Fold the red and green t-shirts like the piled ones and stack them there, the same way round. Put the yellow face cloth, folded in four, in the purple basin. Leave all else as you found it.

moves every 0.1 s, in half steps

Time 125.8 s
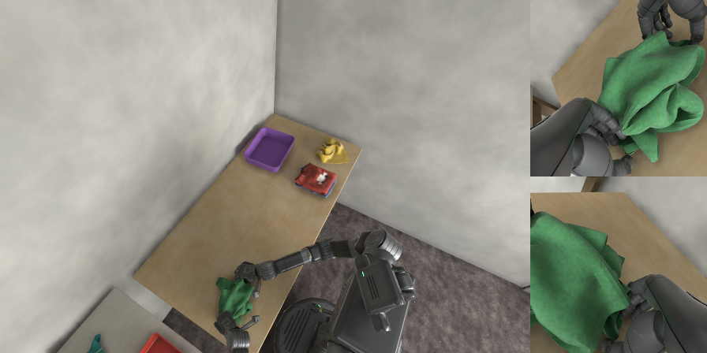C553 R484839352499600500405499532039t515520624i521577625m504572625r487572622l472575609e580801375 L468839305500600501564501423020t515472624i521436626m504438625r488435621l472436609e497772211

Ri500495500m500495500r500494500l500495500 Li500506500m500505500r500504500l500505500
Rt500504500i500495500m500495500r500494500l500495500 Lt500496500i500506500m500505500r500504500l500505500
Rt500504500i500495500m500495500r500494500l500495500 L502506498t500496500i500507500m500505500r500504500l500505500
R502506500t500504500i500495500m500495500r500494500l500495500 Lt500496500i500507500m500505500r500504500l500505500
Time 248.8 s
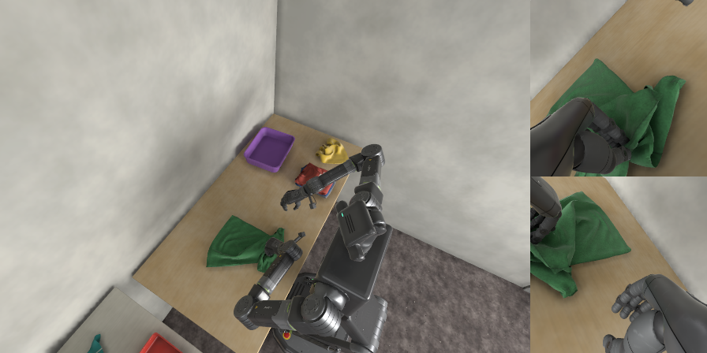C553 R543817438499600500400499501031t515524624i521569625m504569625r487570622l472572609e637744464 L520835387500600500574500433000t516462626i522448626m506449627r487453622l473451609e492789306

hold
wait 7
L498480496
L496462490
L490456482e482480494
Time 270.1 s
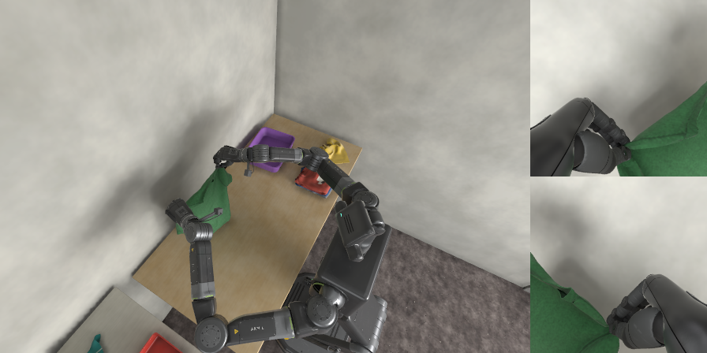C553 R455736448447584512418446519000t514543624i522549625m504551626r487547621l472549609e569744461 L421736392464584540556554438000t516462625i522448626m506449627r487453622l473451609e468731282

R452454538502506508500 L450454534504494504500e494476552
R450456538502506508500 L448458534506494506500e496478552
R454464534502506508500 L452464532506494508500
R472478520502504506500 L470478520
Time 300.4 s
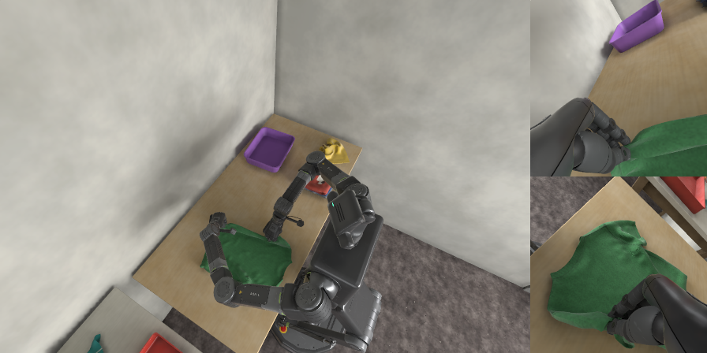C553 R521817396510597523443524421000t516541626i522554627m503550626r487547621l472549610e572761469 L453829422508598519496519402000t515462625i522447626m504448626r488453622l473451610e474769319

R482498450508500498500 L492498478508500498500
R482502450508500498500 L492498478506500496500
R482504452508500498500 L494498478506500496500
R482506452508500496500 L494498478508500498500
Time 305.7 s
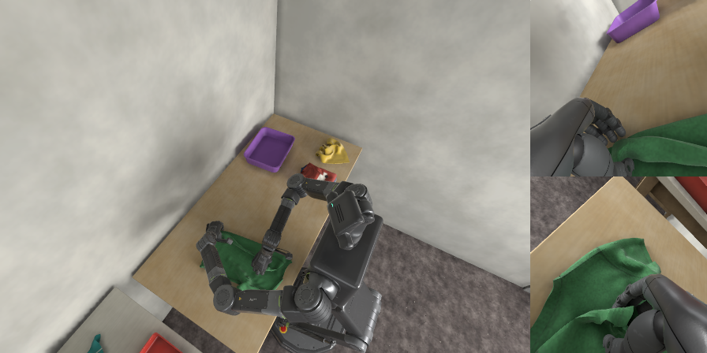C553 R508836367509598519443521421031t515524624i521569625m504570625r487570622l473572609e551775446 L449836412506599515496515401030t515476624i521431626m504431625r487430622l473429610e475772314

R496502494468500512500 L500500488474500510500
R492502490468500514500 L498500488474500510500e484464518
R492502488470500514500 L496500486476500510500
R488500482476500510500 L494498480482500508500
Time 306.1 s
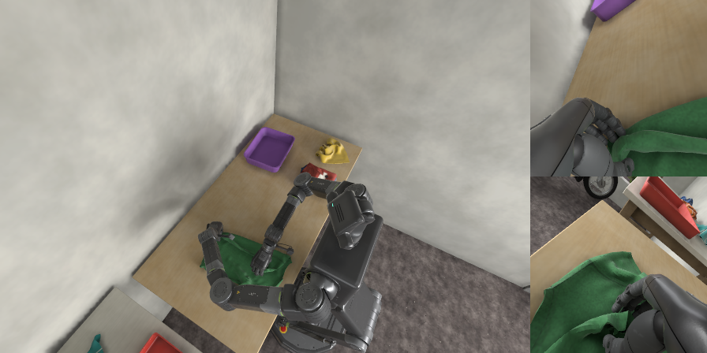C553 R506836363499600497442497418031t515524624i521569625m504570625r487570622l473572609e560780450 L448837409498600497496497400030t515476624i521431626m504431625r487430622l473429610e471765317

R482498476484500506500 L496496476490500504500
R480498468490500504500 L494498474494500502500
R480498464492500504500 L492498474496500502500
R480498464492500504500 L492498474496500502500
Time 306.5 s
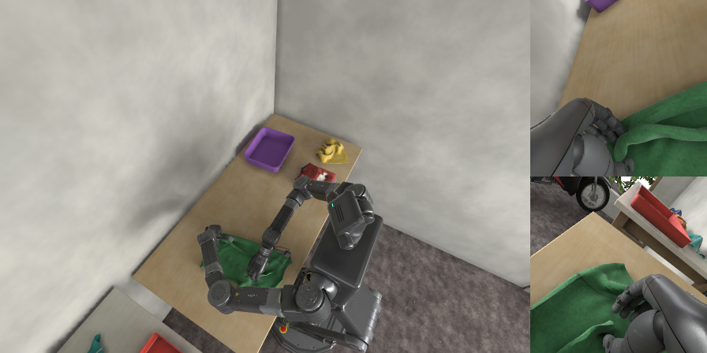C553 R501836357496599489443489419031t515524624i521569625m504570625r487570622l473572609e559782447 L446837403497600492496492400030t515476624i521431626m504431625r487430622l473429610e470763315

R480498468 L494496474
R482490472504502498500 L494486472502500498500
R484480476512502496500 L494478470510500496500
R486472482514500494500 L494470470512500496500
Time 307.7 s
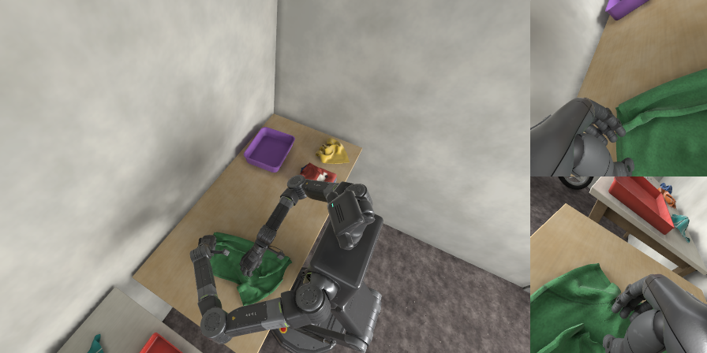C553 R494823360500600500430500429031t515524624i521569625m504570625r487570622l473572609e551777444 L443824385500600500503500400030t515476624i521431626m504431625r487430622l473429610e468758291

R500480536500510500500 L504482474500496500500
R500480538500508500500 L506486472500496500500
R500480538500508500500 L504484474500496500500
R500480536500510500500 L504486474500496498500
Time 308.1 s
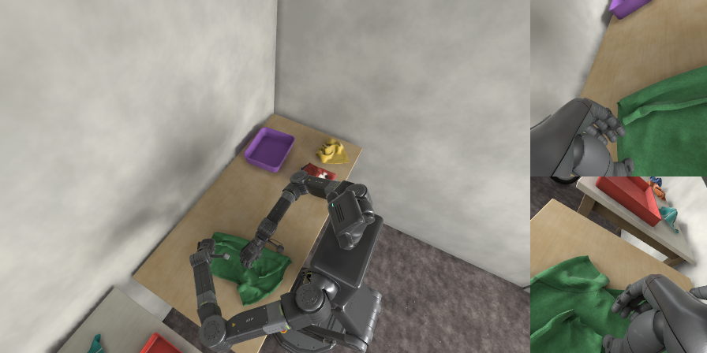C553 R494819368500600499425500434031t515524624i521569625m504570625r487570622l473572609e554774449 L444821379500600501506501400030t515476624i521431626m504431625r487430622l473429610e468755284

R500484534500508500500 L504486476500496500500
R502490522500504500500 L504490486
R502494508
hold
L502498500
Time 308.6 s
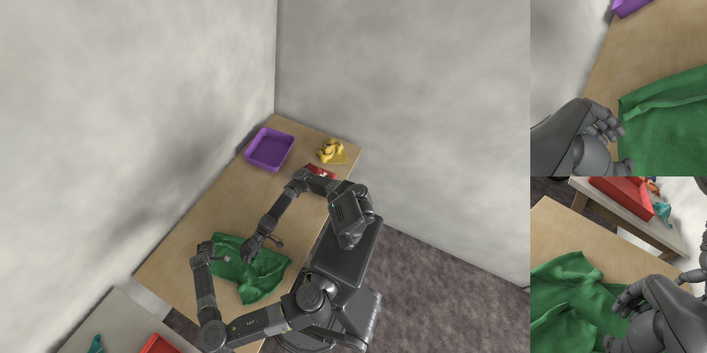C553 R494818371500600499423500436031t515524624i521569625m504570625r487570622l473572609e556773452 L444820376500600501507501400030t515476624i521431626m504431625r487430622l473429610e469754281

B500501500
B500508500
B499521500
B499534499
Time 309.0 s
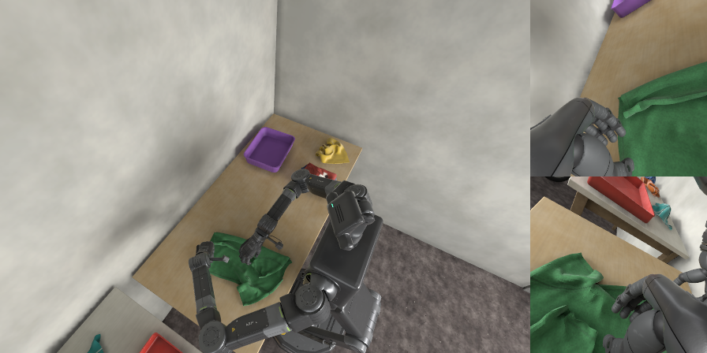C553 R492818369500600499423499436031t515524624i521569625m504570625r487570622l473572609e554773449 L443820374499600500507500400030t515476624i521431626m504431625r487430622l473429610e467754277

B498543499
B498548500
B498547500
B499541499
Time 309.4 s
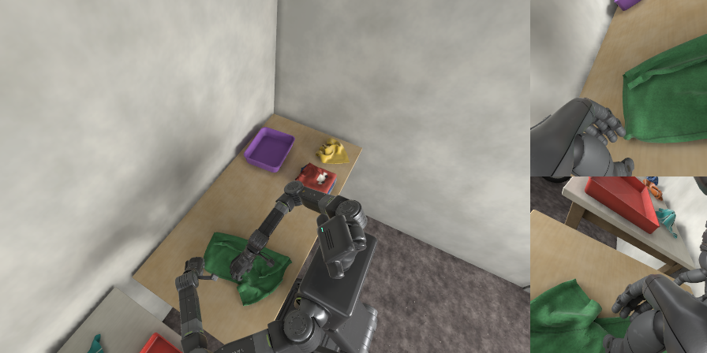C553 R482818350501600500423500436031t515524624i521569625m504570625r487570622l473572609e545773431 L432820355500600501507501400030t515476624i521431626m504431625r487430622l473429610e458754260

L506496508498500500500 B499528499
B500513500
hold
L506496506
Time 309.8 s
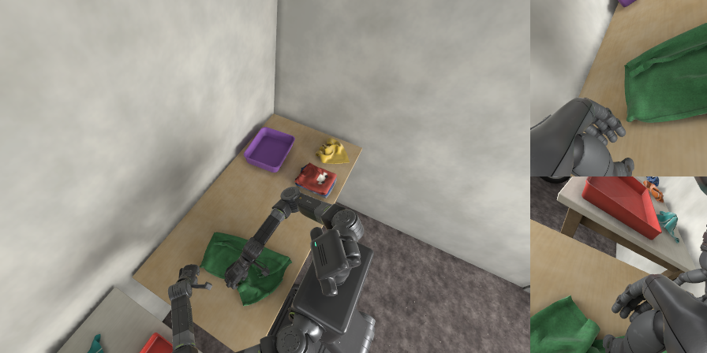C553 R478818344500600499423500436031t515524624i521569625m504570625r487570622l473572609e542773425 L429820349500600500507500400030t515476624i521431626m504431625r487430622l473429610e453754254

hold
hold
hold
hold
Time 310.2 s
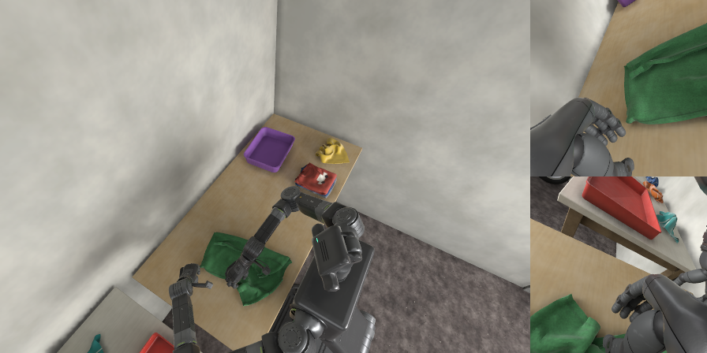C553 R479818344500600499423500436031t515524624i521569625m504570625r487570622l473572609e541773425 L429820349500600500507500400030t515476624i521431626m504431625r487430622l473429610e454754254

hold
hold
hold
hold
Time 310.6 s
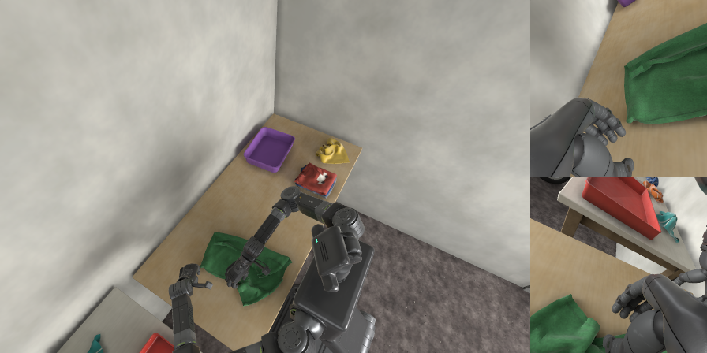C553 R479818344500600499423500436031t515524624i521569625m504570625r487570622l473572609e541773425 L429820349500600500507500400030t515476624i521431626m504431625r487430622l473429610e454754254

R500498528500502500500t500502500i500499500r500499500l500499500 L514492480500504500500t500501500i500499500m500499500r500499500l500498500
R496498558500504500500t500501500m500499500 L526488460500508500500
R494496572500504500500t500501500 L534488450500508500500
R492496570500504500500 L540490452500508500500
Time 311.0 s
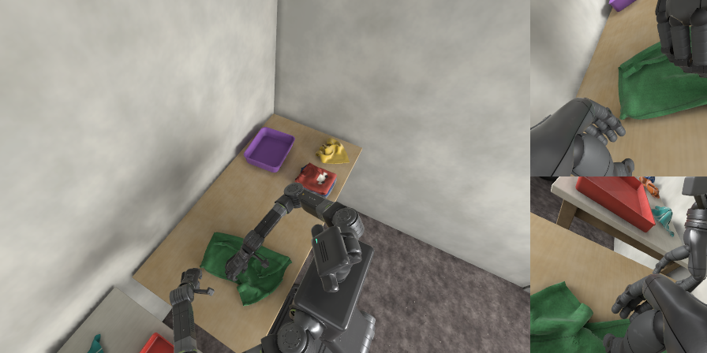C553 R478818354501600499422500438029t515525624i521569625m504569625r487569622l473571609e546771430 L433819342500600500503500400032t515477624i521430626m504430625r487429622l473427610e455753246

R484496566500506502500 L544490454500510500500
R476498562502506502500 L548492456500512500500
R470498556502506500500 L554496458500512500500
R464498548500506500500 L558498460500512498500
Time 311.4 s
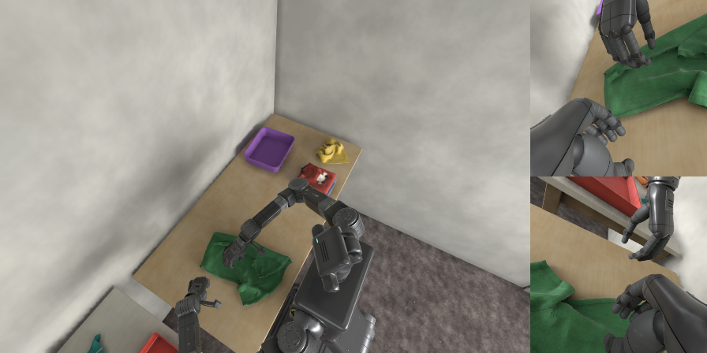C553 R473817367500600500419500441029t515525624i521569625m504569625r487569622l473571609e550767434 L443818332499600500495500400032t515477624i521430626m504430625r487429622l473427610e460751236

R454500538500504500500 L560498466500512498500
R446502526 L564502472498512500500
R442504516 L568506480498512500500e512490478
R438508508 L568508488500510500500
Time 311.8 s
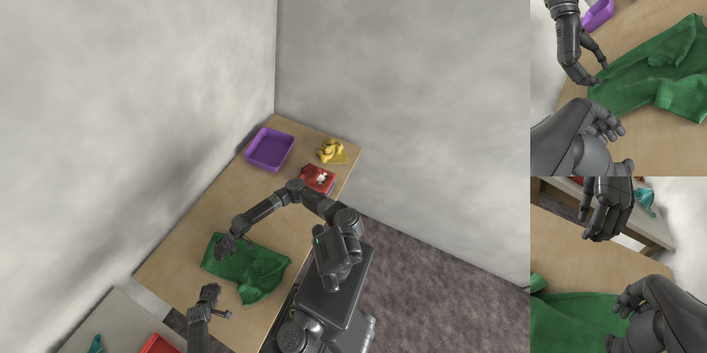C553 R461818373501600500418501443029t515525624i521569625m504569625r487569622l473571609e545766432 L456818326500600500486500401032t515477624i521430626m504430625r487429622l473427610e464749229

R436512502500502502500 L568512494500508500500
R438514498 L570516498500510498500
R438516494 L568516500500510498500
R438518490 L568518504500510500500
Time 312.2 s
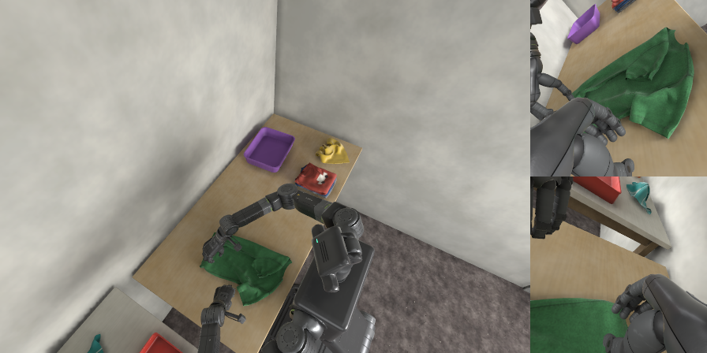C553 R447822373501600500418500443029t515525624i521569625m504569625r487569622l473571609e535767423 L470822324500600500479500402032t515477624i521430626m504430625r487429622l473427610e465751227

R444524482e454500450 L566526506500510500500
R452532476 L562532508500510500500
R462542474 L550538508
R472546474 L540540508
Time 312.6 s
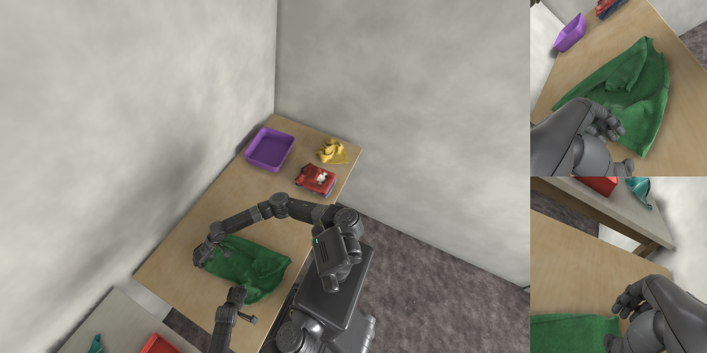C553 R436829369501600500418500443029t515525624i521569625m504569625r487569622l473571609e526768412 L483829326500600500473500404032t515477624i521430626m504430625r487429622l473427610e465756230

R486530484 L522526506
hold
hold
hold
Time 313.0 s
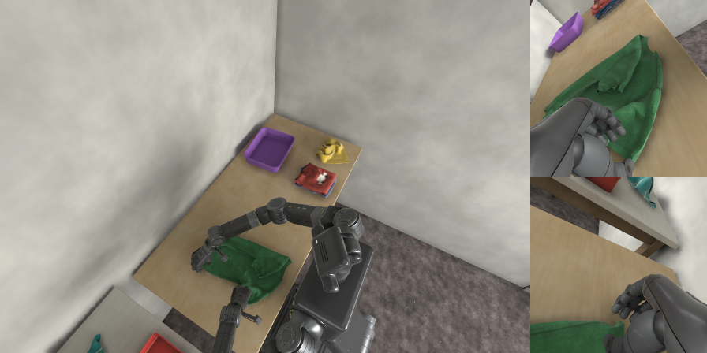C553 R434833367500600500417500444029t515525624i521569625m504569625r487569622l473571609e524770408 L485832326500600500473500404032t515477624i521430626m504430625r487429622l473427610e465759231

L502500500
R502506502 L500508502
R502514504 L500516504
R502518504 L498520506
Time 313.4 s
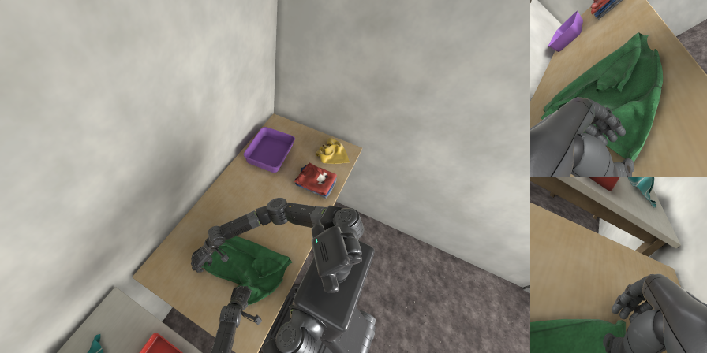C553 R434835367500600500417500444029t515525624i521569625m504569625r487569622l473571609e524770407 L485834327500600500473500404032t515477624i521430626m504430625r487429622l473427610e465760232

R502518504 L498520506
R502518504 L498520504
R502516506 L500518504
R502512504 L500514504
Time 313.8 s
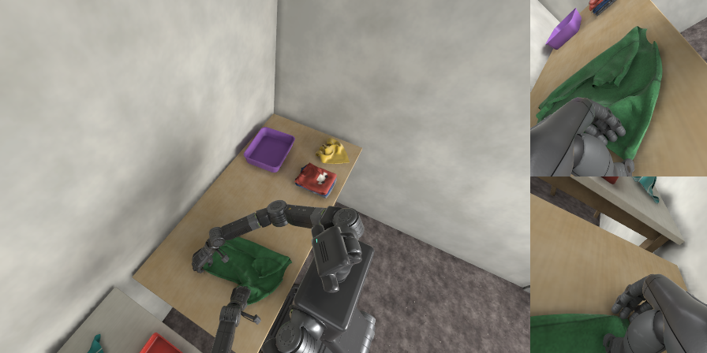C553 R434839368500600500417500444028t515525624i521569625m504569625r487569622l473571609e524772405 L484839328500600500473500404032t515477624i521430626m504430625r487429622l473427610e465762234

R502508502 L502508502
hold
R504506502 L500504498i500497501m500498501
hold
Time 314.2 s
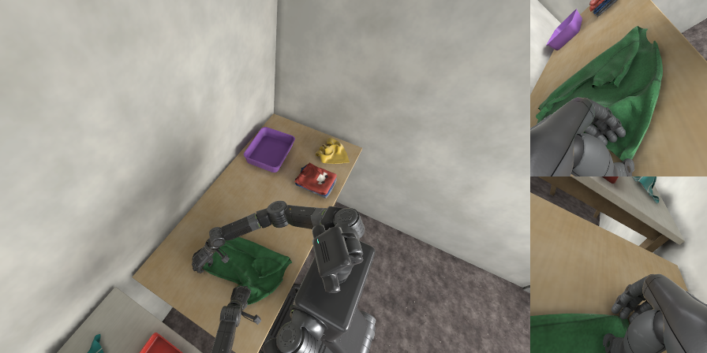C553 R434839368500600500417500444029t515525624i521569625m504569625r487569622l473571609e524772405 L484839328500600501473501404031t515477624i521432625m504431625r487429622l473427610e465763234

Li500496501
R502504502
Lm500498501
L500502498i500496500
hold
Li500496500
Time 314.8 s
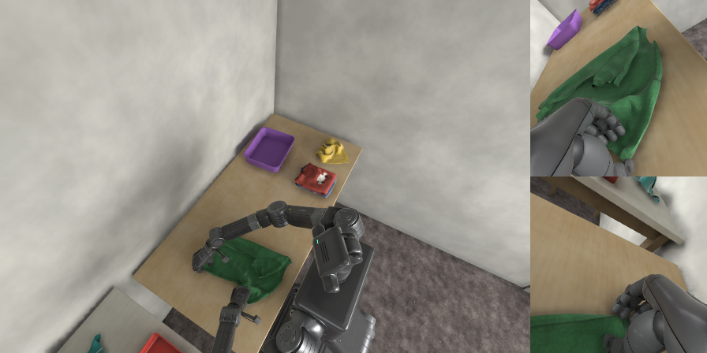C553 R434839368500600500417500444029t515525624i521569625m504569625r487569622l473571609e524772405 L484839328500600501473501404033t515477624i521429625m504430625r487429622l473427610e465762234

Rt500501500
hold
Lm500498500
Rt500503500i500497500m500497500r500496500l500497500 Lt500497500i500501500m500502500r500503500l500502500
Rt500505500i500495500m500495500r500494500l500495500 L502504500t500495500i500504500m500505500r500506500l500504500
Ri500495500l500495500
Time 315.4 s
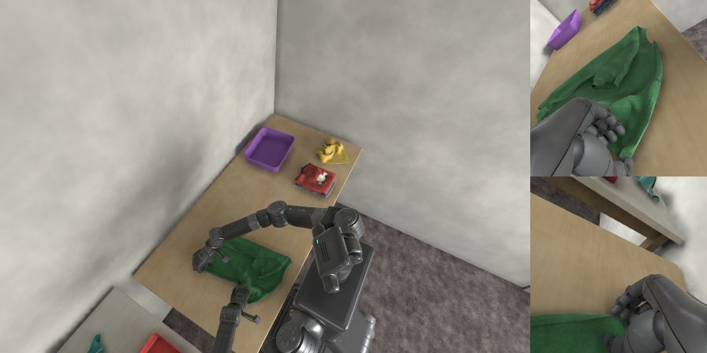C553 R434839368500600500417500444024t515527625i521565626m504565625r487565622l473568609e524772405 L484839328500600501473501404027t515473624i521430625m504432625r487433622l473429610e465763234

Rt500505500i500494500m500495500r500494500l500495500 Lt500496500i500504500m500505500r500506500l500505500
Rt500505500i500494500m500495500r500494500l500495500 Lt500496500i500504500m500505500r500506500l500505500
Rt500505500i500494500m500495500r500494500l500495500 Li500504500r500506500l500506499
Rt500506500i500494500m500495500r500494500l500495500 Lt500496500i500504500m500504500r500506500l500506499
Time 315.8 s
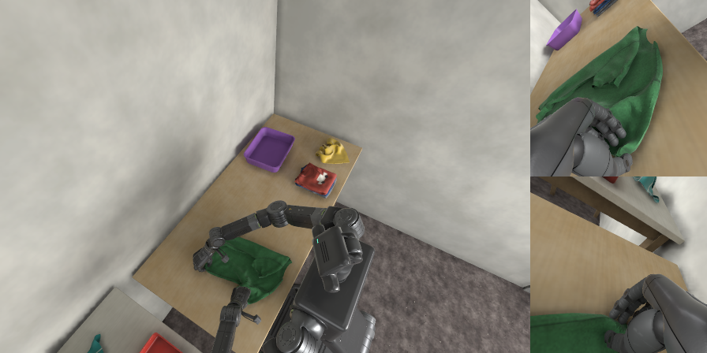C553 R434839368500600500417500444014t515530625i521558626m504560625r487558622l472562609e524772405 L484839328500600501473501404019t515469624i521434625m504438625r487440622l472436609e465763234

R504504502t500506500i500494500m500495500r500494500l500495500 L500504498t500496500i500504500m500504500r500506500l500506500
Rt500507500i500494500m500495500r500494500l500495500 Lt500496500i500504500m500504500r500506500
Rt500507499i500494499m500495500r500494499l500495500 Lt500496500i500504500m500504500r500506500l500505500
Rt500508499i500493499m500495500r500494499l500495500 Lt500496500i500504500m500504500r500506500l500506500
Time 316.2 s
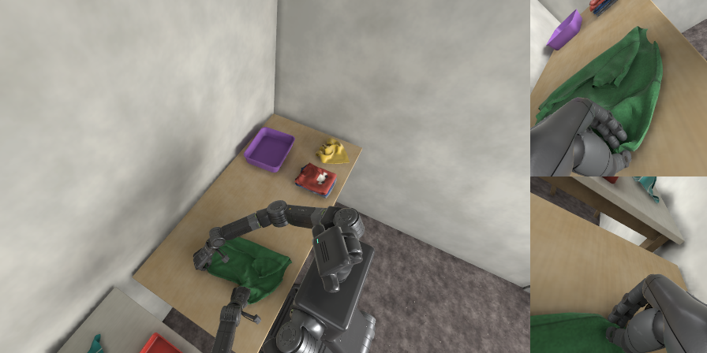C553 R434839368500600500417500444003t515535625i521552626m504554626r487550622l472556609e524772405 L484839328500600501473501404010t515465624i521438625m504442625r487447622l472442609e465763234

Rt500508499i500494499m500495500l500495500 Lt500496500i500504500m500504500r500506500l500506500
R502504502t500503500m500494500l500495500 Lt500496500i500504500m500504500r501505499l500505500
Rt501505498i500498499m500498499l500495500 Lt500495500i500504500m500504500l500506500
Rt502518494i499491497m500495497 Lt500495500i500504500m500504500
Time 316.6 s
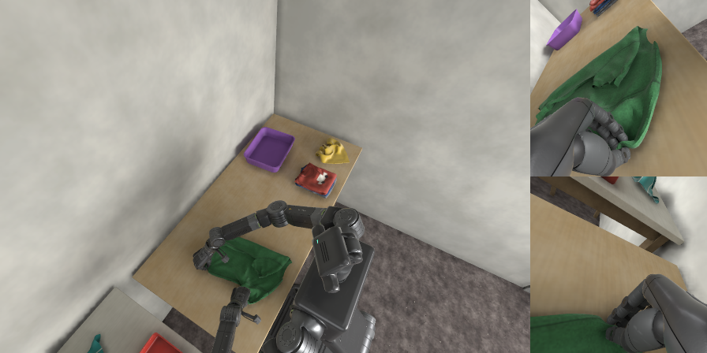C553 R433839368500600500417500444000t515535626i521549625m504551626r487547621l472550609e524772405 L484839328500600501473501404002t515461625i521443625m504446625r488453621l472449610e465763234

Rt503531488i498486494m501492496 Lt500494500i500504500m500504500
Rt505539482i498481491m501490495 Lt500493499i500505500m500505500
Lt500492499i500505500m500505500
Lt500497499i500506500m500500499
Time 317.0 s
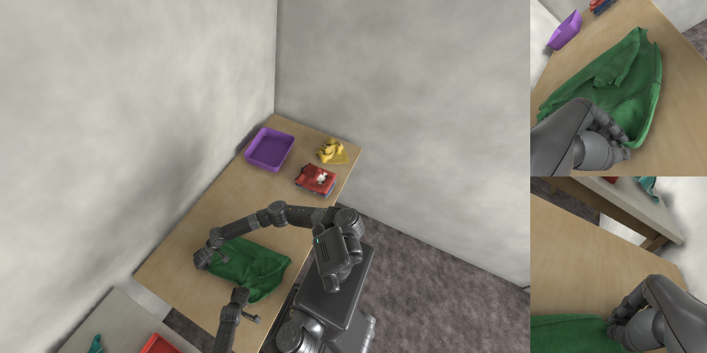C553 R434839368500600500417500444000t514537625i521550626m505550626r487547621l472549609e524772405 L484839328500600501473501404000t515461626i521445626m504448626r488453621l472451609e465763234

L500506496i500508498m500500499
Lt500495498i500507498m500502499
L500504496t501482494i499509496m500506498
Lt503470488i499514494m501509497
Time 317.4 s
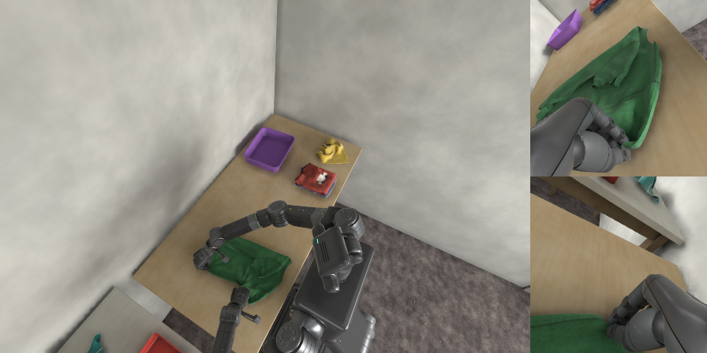C553 R434839368500600500417500444000t514537625i521550626m505550626r487547621l472549609e524772405 L484839328500600501473501404000t515461626i521447626m504449626r488453621l472451609e465763234

Lt504461481i498519491m501511495
hold
Lt504464482
hold
hold
R502506502
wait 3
R504504502
hold
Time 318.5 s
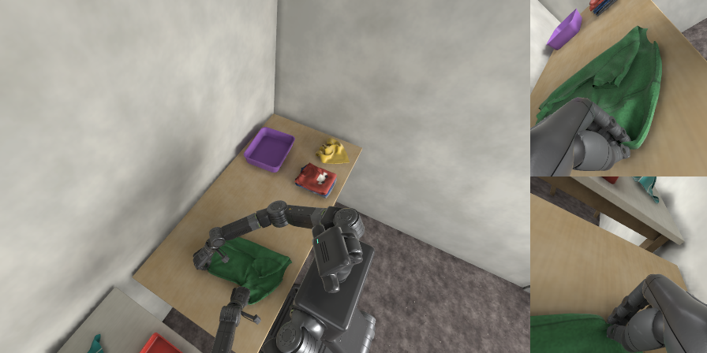C553 R434839368500600500417500444000t514537625i520550626m505550626r487547621l472549609e524772405 L484839328500600501473501404000t515459625i523447626m503449626r488453621l472451609e465762234

hold
hold
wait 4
R502498504498500500500 L504482502494500502500
R504492506494500502500 L506462506490500502500
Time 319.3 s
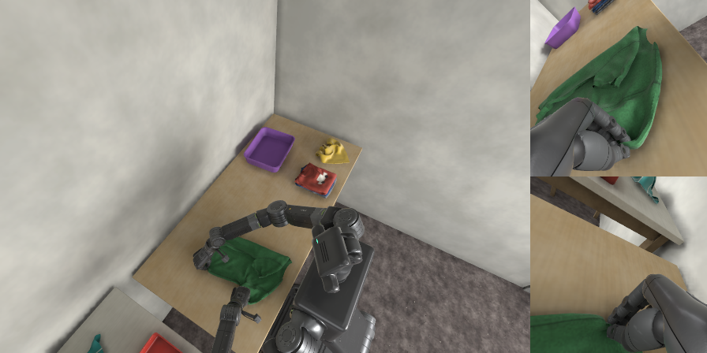C553 R434839368500600499418499443000t514537625i520550626m505550626r487547621l472549609e524772405 L484837328499600498473498404000t515459625i523447626m503449626r488453621l472451609e465762234

R504486508492500502500 L506450514490500504500
R504482508492500502500 L510450516490500504500
R506480506492500504500 L514450518490500504500
R506482508494500504500 L514452522492500504500
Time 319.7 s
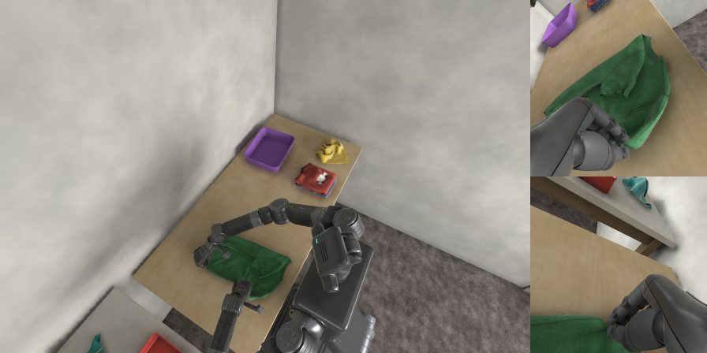C553 R434835369497600493418494444000t514537625i520550626m505550626r487547621l472549609e527773409 L486826331496600491474490404000t515459625i523447626m503449626r488453621l472451609e462761238

R506484510494500502500 L514456526492500504500
R506484510492500502500 L518460530492500504500
R506486512492500502500 L520464532490500504500
R506486514492500504500 L522466536490500502500
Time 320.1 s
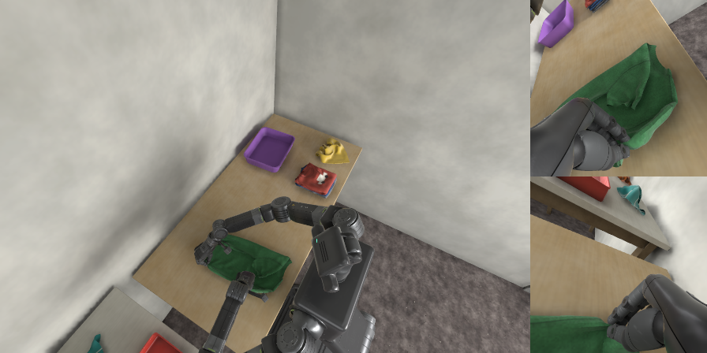C553 R435833371496599488418490444000t514537625i520550626m505550626r487547621l472549609e529773411 L489818337494599485474484405000t515459625i523447626m503449626r488453621l472451609e458761248

R508486514494500504500 L522470538492500502500
R508486514494500504500 L522474540492500504500
R508488514492500502500 L526476542492500504500
R508492516492500502500 L526478542492500504500e486496574
